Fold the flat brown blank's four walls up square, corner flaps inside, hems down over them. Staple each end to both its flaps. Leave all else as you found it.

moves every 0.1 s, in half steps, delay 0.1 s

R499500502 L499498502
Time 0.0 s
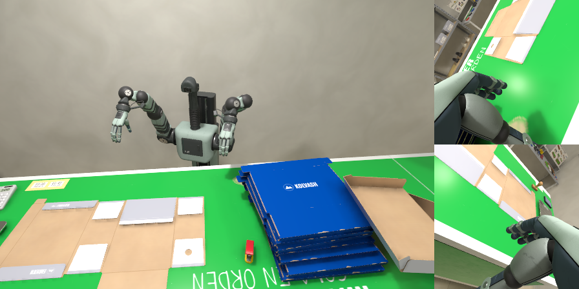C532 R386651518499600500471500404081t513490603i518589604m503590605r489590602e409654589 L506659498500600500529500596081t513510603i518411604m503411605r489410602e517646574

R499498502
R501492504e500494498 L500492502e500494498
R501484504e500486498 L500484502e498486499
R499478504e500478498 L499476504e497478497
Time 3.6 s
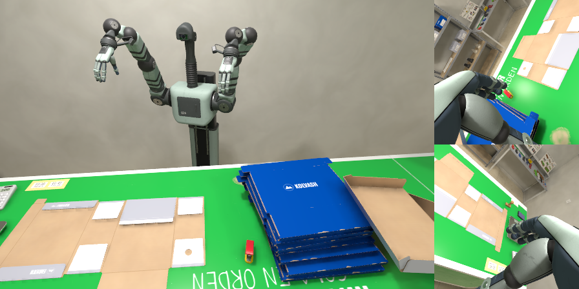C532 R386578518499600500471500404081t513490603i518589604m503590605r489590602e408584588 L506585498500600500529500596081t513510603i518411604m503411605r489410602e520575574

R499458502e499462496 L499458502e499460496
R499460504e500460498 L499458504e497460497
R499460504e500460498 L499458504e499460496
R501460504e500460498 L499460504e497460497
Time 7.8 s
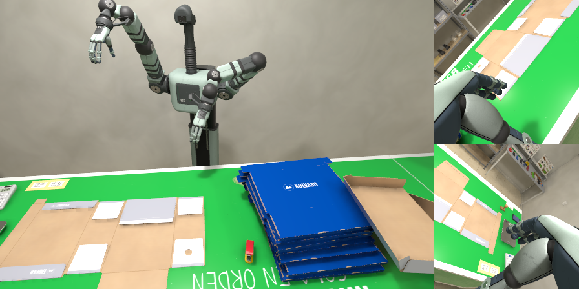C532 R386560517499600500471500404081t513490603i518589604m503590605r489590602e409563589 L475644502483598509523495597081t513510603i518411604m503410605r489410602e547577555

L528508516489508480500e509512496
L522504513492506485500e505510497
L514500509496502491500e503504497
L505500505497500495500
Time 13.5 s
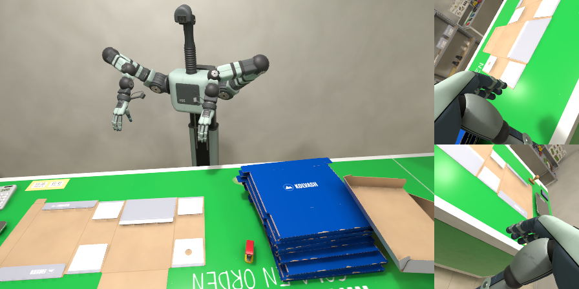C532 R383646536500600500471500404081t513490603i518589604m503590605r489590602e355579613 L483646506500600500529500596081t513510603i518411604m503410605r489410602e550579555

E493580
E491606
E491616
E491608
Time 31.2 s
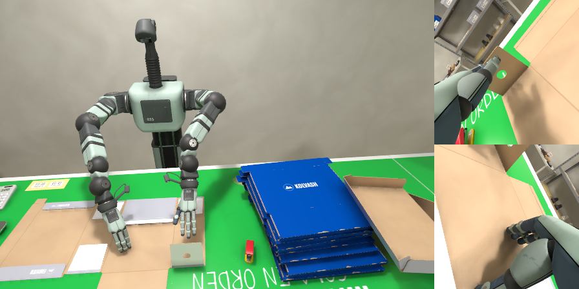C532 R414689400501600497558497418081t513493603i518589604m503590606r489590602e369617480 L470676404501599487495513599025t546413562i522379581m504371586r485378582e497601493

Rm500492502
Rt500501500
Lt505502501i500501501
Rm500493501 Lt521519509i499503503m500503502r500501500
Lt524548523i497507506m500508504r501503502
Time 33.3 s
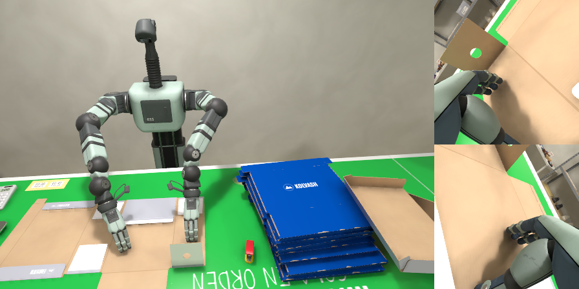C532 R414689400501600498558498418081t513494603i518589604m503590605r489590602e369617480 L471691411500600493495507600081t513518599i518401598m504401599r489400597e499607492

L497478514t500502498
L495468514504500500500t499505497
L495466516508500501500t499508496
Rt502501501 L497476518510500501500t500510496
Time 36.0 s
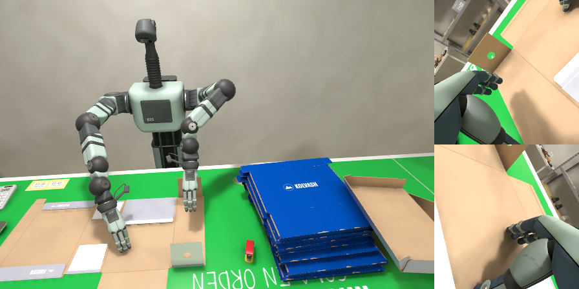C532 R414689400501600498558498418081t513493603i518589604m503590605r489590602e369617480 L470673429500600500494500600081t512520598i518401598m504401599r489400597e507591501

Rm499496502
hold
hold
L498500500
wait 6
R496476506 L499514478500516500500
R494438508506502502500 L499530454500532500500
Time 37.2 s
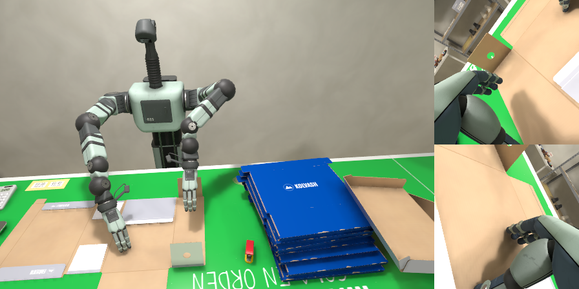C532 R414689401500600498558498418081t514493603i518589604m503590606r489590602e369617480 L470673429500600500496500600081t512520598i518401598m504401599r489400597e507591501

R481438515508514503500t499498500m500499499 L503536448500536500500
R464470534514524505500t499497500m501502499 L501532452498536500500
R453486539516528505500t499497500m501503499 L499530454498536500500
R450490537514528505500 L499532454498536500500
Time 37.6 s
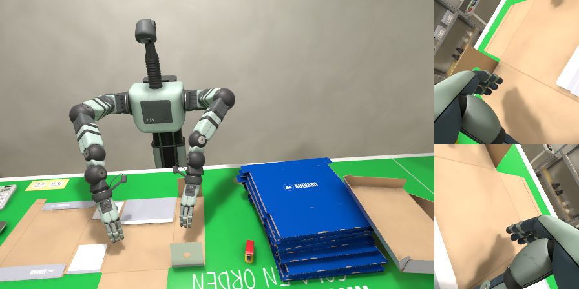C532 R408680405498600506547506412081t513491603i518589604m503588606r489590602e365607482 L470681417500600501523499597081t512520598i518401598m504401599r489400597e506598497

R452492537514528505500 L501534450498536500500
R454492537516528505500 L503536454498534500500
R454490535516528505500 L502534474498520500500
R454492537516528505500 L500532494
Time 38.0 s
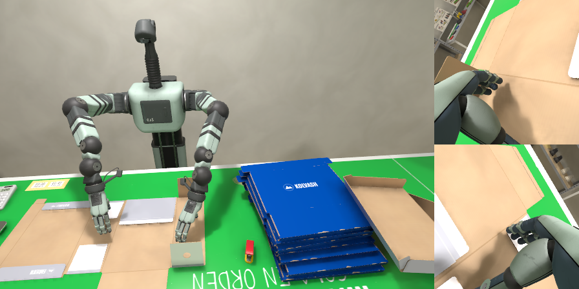C532 R397678413497598517527517405081t513490603i518589604m503589606r489590602e359601484 L469689406501600500548499588081t512520598i518401598m504401599r489400597e500610491

R453490539514528507500 L500518504
R456490535514526507500
R473494522510516503500 L500500504
hold
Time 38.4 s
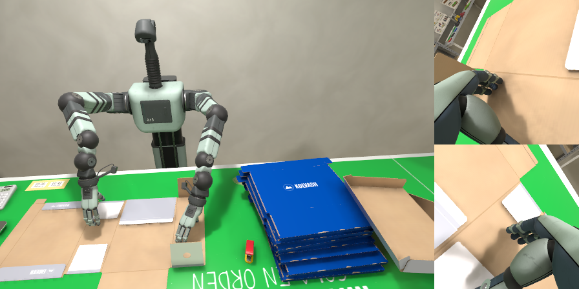C532 R388676420498596527507528404081t513490603i518589604m503589606r489590602e356597486 L469692406500600500548500588081t512520598i518401598m504401599r489400597e499613490

R498500502
hold
Lm499499501
L500504504
L500510504
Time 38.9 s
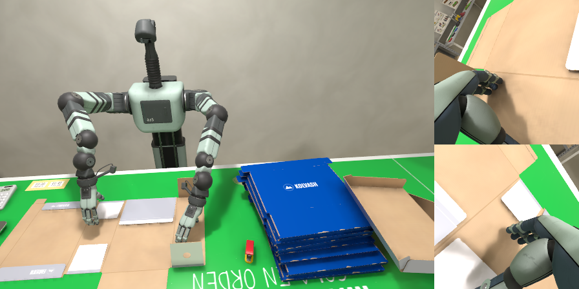C532 R387676420498596528506528404081t513490603i518589604m503589606r489590602e355596486 L469692406500600500548500588081t512520598i518401598m503400599r489400597e499614490

L500512504
L500514504t501500500
L500516502
Lm500501501
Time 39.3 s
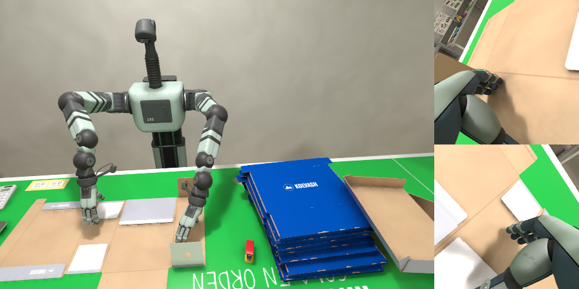C532 R387676421498596528506528404081t513490603i518589604m503589606r489590602e355597486 L469692406500600498548502588081t512521598i518401598m503400599r489400597e499614490

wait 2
Rt504502501i500502499m500501500
Rt526517502i501511495m500508499r500503499
Rt546543492i503519490m500516496r499510496
Rt544566475i504528480m500527489r497520490
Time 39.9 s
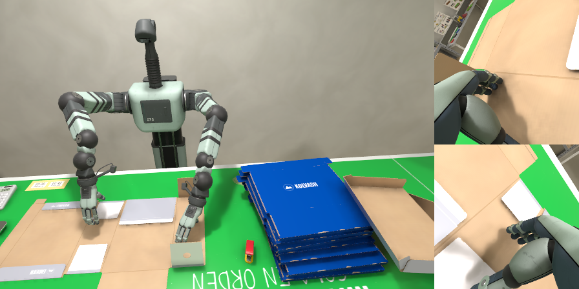C532 R387676421498596528506528404081t521493605i518591603m503591606r489591602e356597486 L469692405500600498548502588081t513521598i518401598m504400599r489400597e499615490

Rt516575462i503520484m500530483r497523486
Rt489559466i502512488m500519488r497515490
Rt480533480m500509492r499508493
Rt486513493m500505495r499507493 Lm499501501
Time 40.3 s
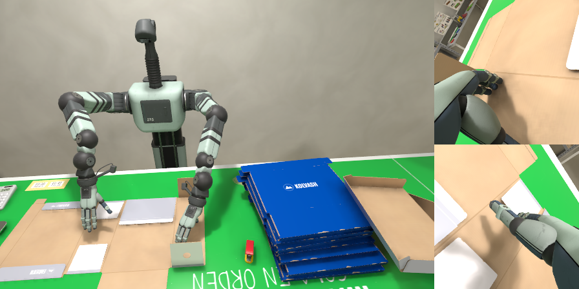C532 R387676421498596528506528404034t562574569i522616586m503624590r486614589e356597486 L469692405500600498548502588081t513521598i518401598m504400599r489400597e499615490

Rt493504498
R504514502498502500500 L500516506
R509538509496502502500t498501500 L500518506t500499501
R510554507496500502500e497532490
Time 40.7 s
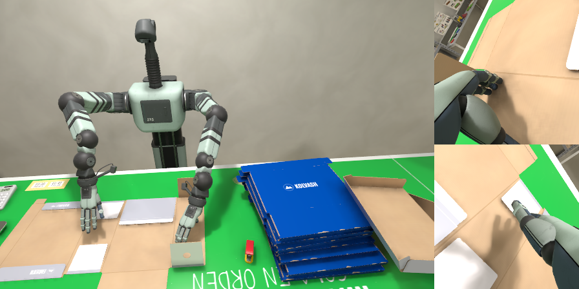C532 R388677421499596528505528404024t547587563i522617586m503629585r485621583e355597486 L469692405500600498548502588081t513521598i518401598m503400599r489400597e499615490

R506556498
R503542490 Lt501498501
R501518486
R501502484m500501499 Lm499500502
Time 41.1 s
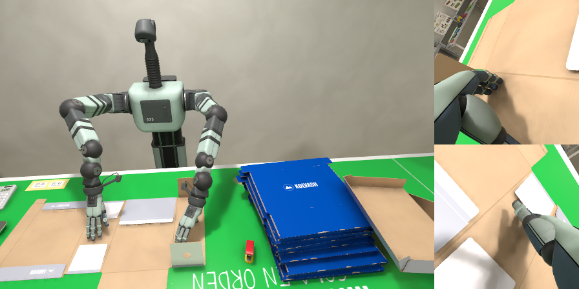C532 R389688421498597526505526404023t547587563i522617586m503629585r485621582e356604484 L469692405500600498548502588081t512522598i518401598m503401599r489400597e499615490

R501502484 Lt501497501
R501502484
R501500484m501499500
R501498486494500500500m501501499
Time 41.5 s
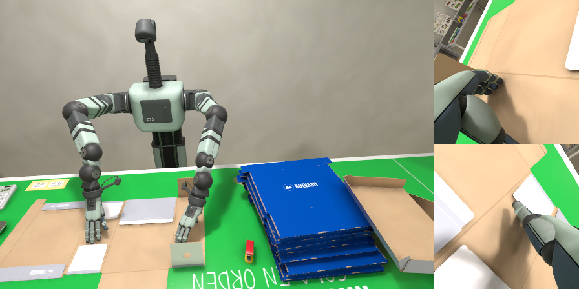C532 R389688417498597526505526404023t547587563i522617586m503629586r485621582e359605483 L469692405500600498548502588081t512521598i518401598m503399600r489400597e499615490

R501494490486500499500m501503496 Lm500502501
R501486492480500499500m501502497
R501480490478500499500m501500499
R501484490478500499500m500501498
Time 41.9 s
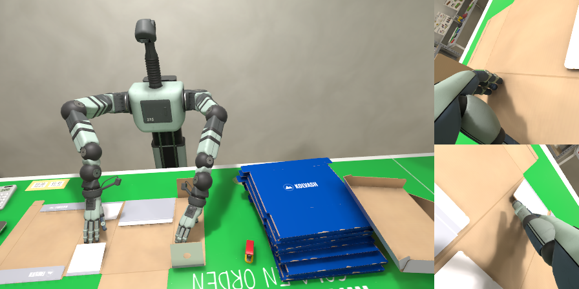C532 R389687415498599516505516401023t547587563i522617586m504628587r485621582e356604483 L469692405500600498548502588081t513521598i518401598m503400599r489400597e499615490

R501486486476500498500m500501498 L502518506m501502501
R501486478476500498500m500501499
R502484466478500499500i501503497 Lm501503502
R503482454478500499500
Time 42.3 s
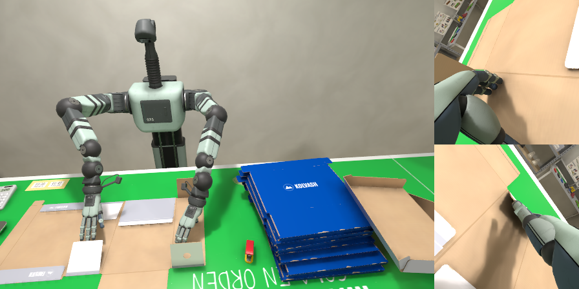C532 R390683411500600499505499400021t547587563i522617585m504625590r485621582e352602485 L469692405500600498548502588081t513521598i518401598m503399599r489400597e498615490

R504486442478500499500i500503497m500504495
R502500430480498499500i500502497 L502520506504502500500
R503516420480498499500i500502497 Lm501504502
R503526422486500499500m500499500r499497504 Lt499499501m501505502
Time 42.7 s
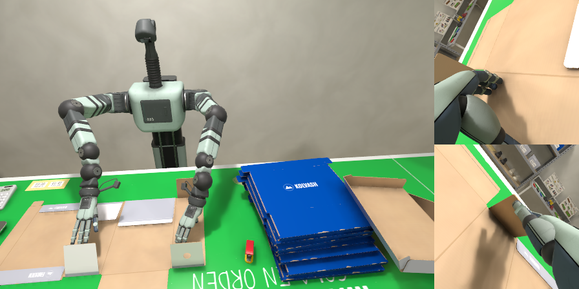C532 R391679398501598480505480402023t547587563i522620583m504627589r486626576e355605483 L469692405500600498548502588081t513520598i518401598m503399599r489400597e498615490

R502530432i500502498m499503496r499493509
R504520438i500502497m500503496r500498502 Lm501505502
R505510460502500500500i500502498m500503496
R503488508506500500500i500502497m500503496 L501518508t498497501
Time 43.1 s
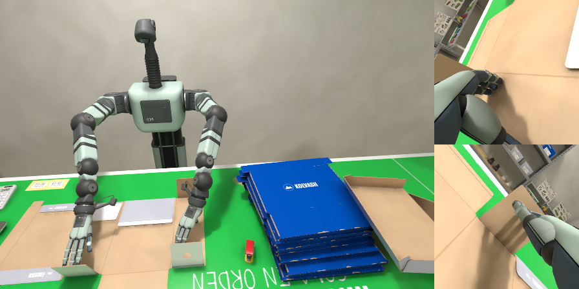C532 R391684380501597475505475403023t546587563i522620582m504626589r485621582e369621479 L469692405500600498548502588081t514522598i518401598m503400599r489400597e499615490

R499470552510500501500i500502498 Lm501504502
R493460574512500501500i500500499
R495456584516500501500i500499501 Lt497497501m501504502
R498464568514500501500
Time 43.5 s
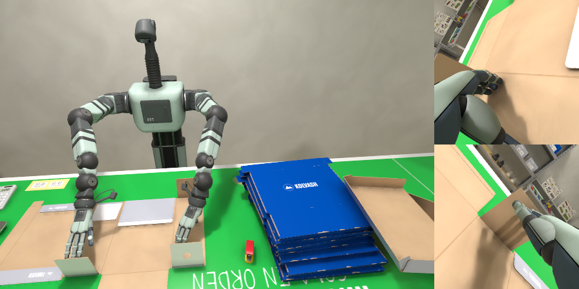C532 R391678392500598482506482402024t547587563i522621580m504626589r485621582e358605483 L469692405500600498548502588081t513521598i518401598m503400599r489400597e499615490

R500484534
Lm502505502
hold
R502500500 L501520508
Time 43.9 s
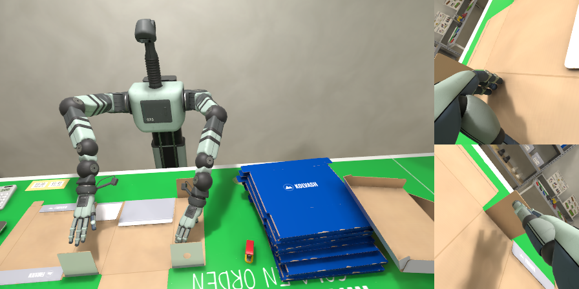C532 R390674399500599486506486401024t547587563i522621581m504626589r485621582e356602484 L469692405500600498548502588081t513521597i518401598m503399599r489400597e498615490

hold
L501518508
R502500498 Lm502506503
hold
hold
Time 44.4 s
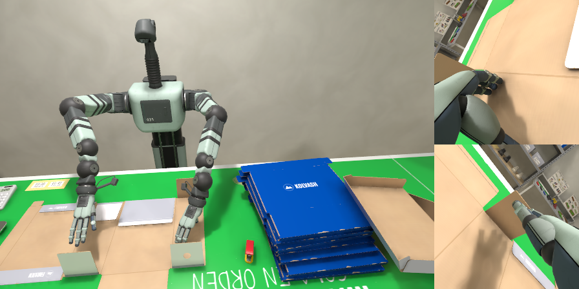C532 R391674398500599486506486401024t547587563i522621581m504626589r485621582e356602484 L469692405500600498548502588081t513521597i518401598m503399599r489400597e498615490

Lt497497501
hold
Rm500503496 Lt498498501m502507503
Rt512492503i499498502 Lt499498501
Rt525468515i498495505m500500498r501499501 Lt500498501
Rt518439528i496492507m500490503r502496503
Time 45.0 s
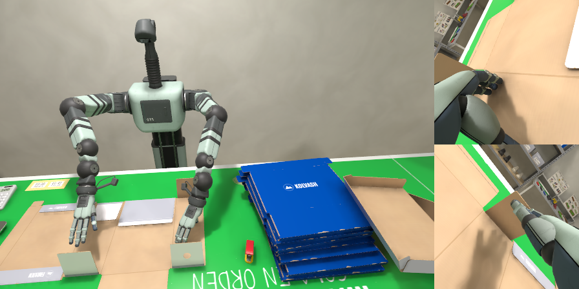C532 R391674398500599486506486401027t553583564i522620582m504626589r485621582e356602484 L469692405500600498548502588081t513521597i518401598m503400599r489400597e499615490

Rt488417531i496492506m500486502r503494504
Rt450414516r503494503 Lt500498501
Rt447439500i499497502m500497497 Lt501498501
Rt466466490m500498498r501496502
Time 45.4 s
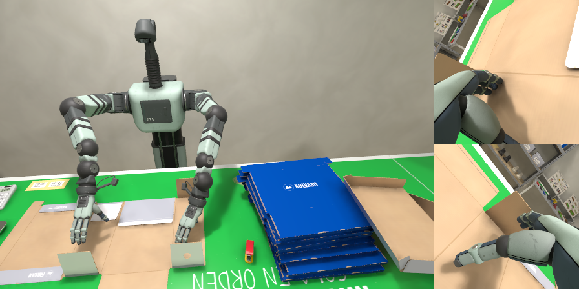C532 R391675398500599486506486401081t528483598i518611589m504612591r489614586e356602484 L469692405500600498548502588081t514521597i518401598m504400599r489400597e499615490

Rt486486491 Lm502508502
Rt495495495 Lt501498501
R498516504504498500500t498504504i500489509m500489509r500488509
R489550509510496501500t498510508 Lt501498501m501508503
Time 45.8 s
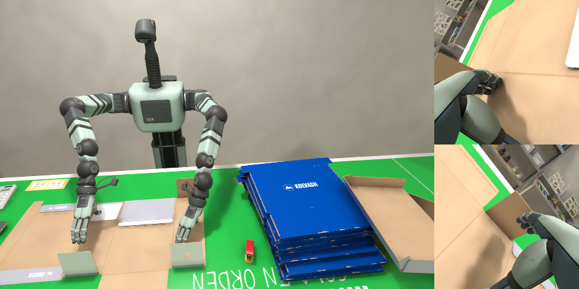C532 R391675398500599487506487401081t514469590i518610590m504610591r489611588e356602484 L469692405500600498548502588081t515521597i518401598m504400599r489400597e499615490

R487572513512498501500i500491506 Lt502498501
R493566514
R499546516
R499520520
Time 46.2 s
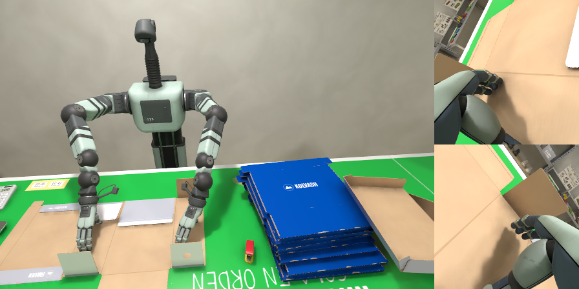C532 R389688401500600493507493401081t512479598i517599598m504600599r489600596e356608482 L469692405500600498548502588081t515521597i518401598m504400599r489400597e499615490

R499504520
R499500522
R499494520
R499482514
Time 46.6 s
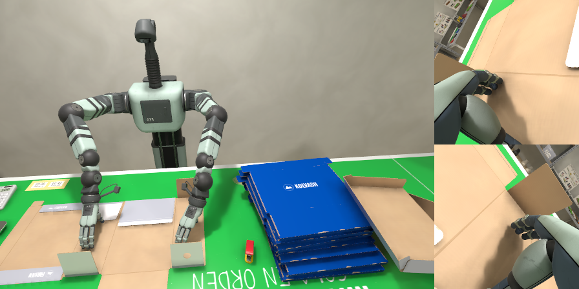C532 R388689405500600493507493401081t513482599i517599598m504600600r489600597e354607483 L469692405500600498548502588081t515521597i518401598m504400599r489400597e499615490

R499470512502498500500t500495497
R499466514506498500500
R499470516510500501500t500493496 Lm500508504
R499480520510500501500t501492496 Lm499508504
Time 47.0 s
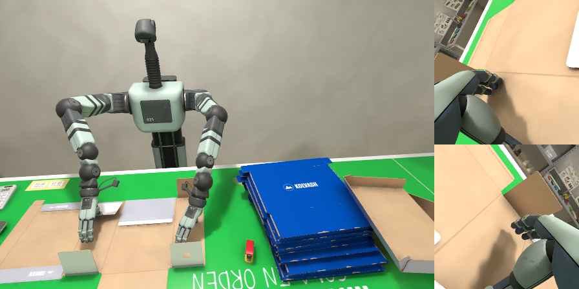C532 R388683408500600495508495400081t513484599i517599598m504600600r489600597e352602485 L469692405500600498548502587081t515521597i518401598m505400599r489400597e499615490

R500482526508500501500t500493497
R498474538t500499500
R497468554t499502501
R496472568
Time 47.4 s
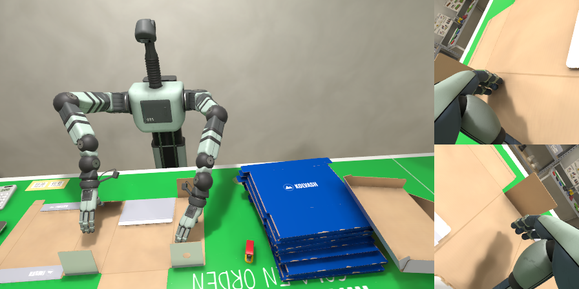C532 R388678415500600500507500400081t513477597i517599598m504600600r489600597e350597487 L469692405499600498549502587081t515521597i518401598m504400600r489400597e499615490

R495480574
R495488572 Lm499508502
R495502574e469490520
R493520580e469502514
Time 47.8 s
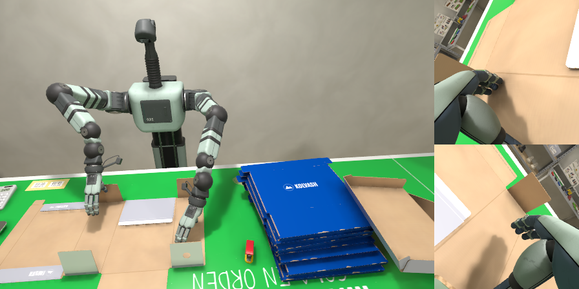C532 R386675434500600499507499400081t513479597i517599598m504600600r489600597e340590495 L469692405499600498549502587081t515521597i518401598m503400600r489400597e499615490

R497518550
R503494480
R509474428
R510466410
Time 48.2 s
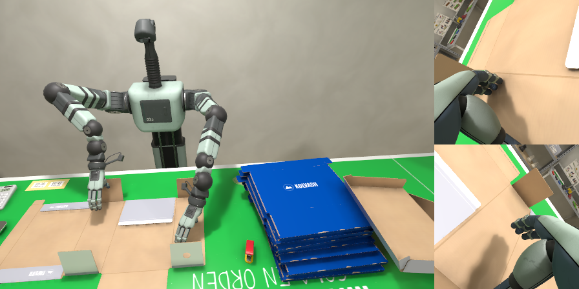C532 R386675435500600500507500400081t513479597i517599598m504600600r489600597e339590495 L469692405500600498549502587081t514521597i518401598m503400599r489400597e498615490

R507472428
R504486466 L501520508
R501496492 L501520508
Lt501497502
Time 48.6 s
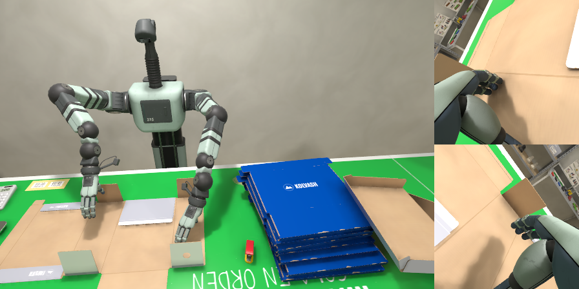C532 R387671423500600500508500400081t513479597i517599598m504600600r489600597e345590493 L469692405500600498549502587081t515521597i518401598m503401599r489400597e499615490

L501518508m500507503
Lm500507503
R504500498
R526504474498500500500 L501520508
R552510445494500500500 Lt501496501
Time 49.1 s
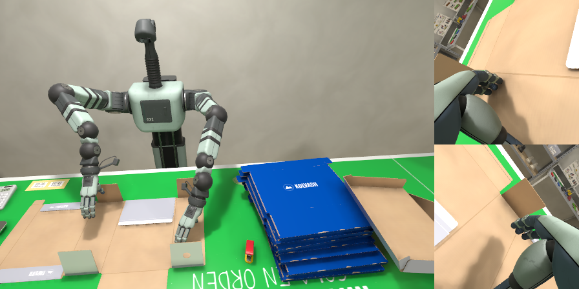C532 R388671422500600500507500400081t513479597i517599598m504600600r489600597e347591491 L469692405500600498549502587081t514521598i518401598m503401599r489400597e499615490

R564512432494500500500
R567510430494500500500 Lt501496502
R565510430494500500500 Lt500497502
R562512432492502499500
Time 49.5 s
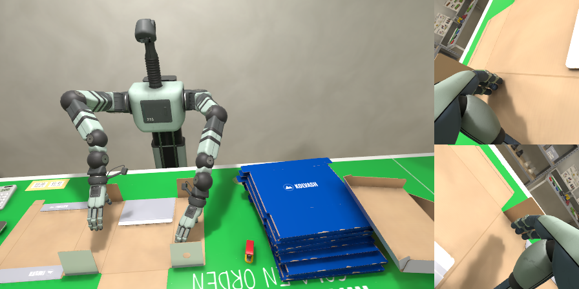C532 R400673408500600496507496400081t513479597i517599598m504600600r489600597e360596485 L469692405499600498549502587081t514521597i518401598m503400599r489400597e499615490

R549524451
R532538470 Lt500496502m500506503
R521546479 L501518508
R521546481 Lt499495502
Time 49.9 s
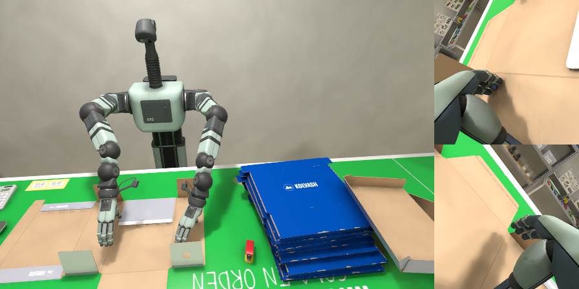C532 R410678397500600493507493400081t513479597i517599598m504600600r489600597e376607482 L469692405499600498549502587081t514522598i518401598m503401599r489400597e498615490

R512548493
R504548506
R497532514 Lm500506502
R497512520
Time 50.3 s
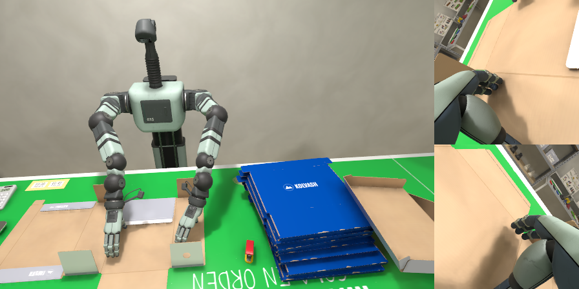C532 R414689395500600493507493400081t513479597i517599598m504600600r489600597e381617481 L469692405499600498548502587081t514521598i518401598m504400600r489400597e499615490

R499500522 Lt498495501
R497498522
R499482518t501499500e482484501
R499462514 Lt501497502
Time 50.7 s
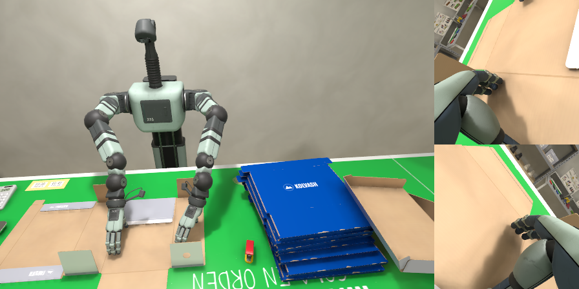C532 R413689399500600492506492401081t513485600i517599598m504600600r489600597e376612481 L469692405500600498548502588081t513520597i518401598m504400599r489400597e499614490

R499452516504498500500t500493497 Lt502497502
R499452520508498501500t499491496 Lt503497502
R498464524510500501500t499489495
R500476530512500501500t498488494 Lm499505503
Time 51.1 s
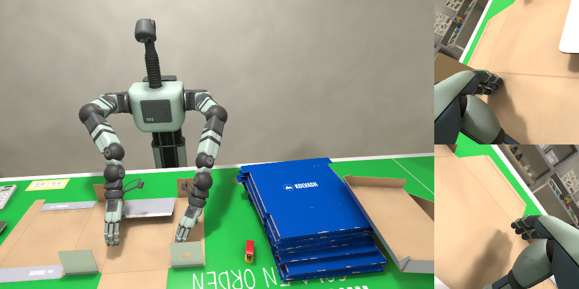C532 R413680402500600494507494400081t514486601i517599598m504600600r489600597e375606482 L469692405500600498549502587081t514520598i518401598m504401599r489400597e499614490

R497464540 Lt502497502
R496452556t500498499
R494458562t500500499 Lt502497501m499505502
R494470558t500501500 L501520508
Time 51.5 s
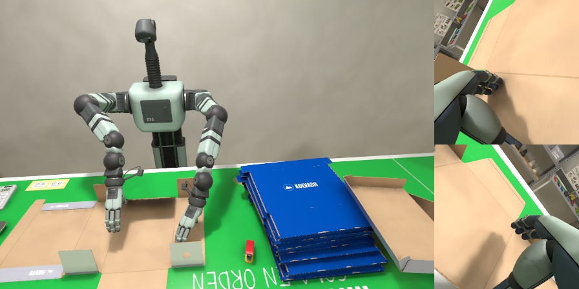C532 R412672411500600499507499400081t512475595i517599598m504600600r489600597e370597484 L469692405499600498549502587081t514520598i518401598m504401600r489400597e499614490

R497478554t500503501 Lt502497501m499505502
R497480554t502503502
R497484554t502503502 Lt502498501
R497492554t502502501
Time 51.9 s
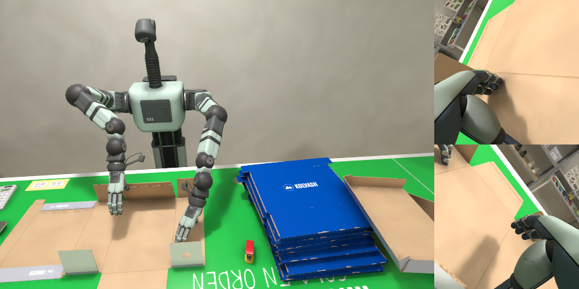C532 R411666425500600499507499400081t513479597i517599598m504600600r489600597e362587490 L469692405500600498549502587081t514520598i518401598m504400599r489400597e498615490

R497496552t500501501e481490509
R497498554t499500500 Lm499505502
R496512562
R497528572t499499499
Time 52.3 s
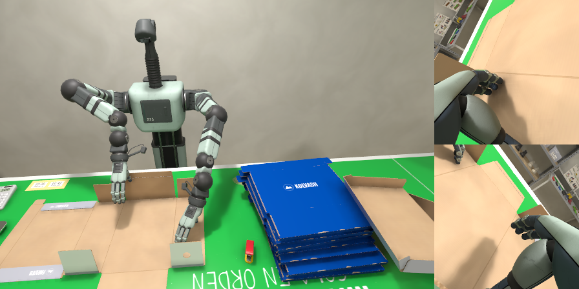C532 R410665436500600499507499400081t514480598i517599598m504600600r489600597e359585492 L469692405500600498549502587081t514520598i518401598m503401599r489400597e498615490

R495536576t499499499
R496532568 Lt502499501
R499512512t500499500
R503492448
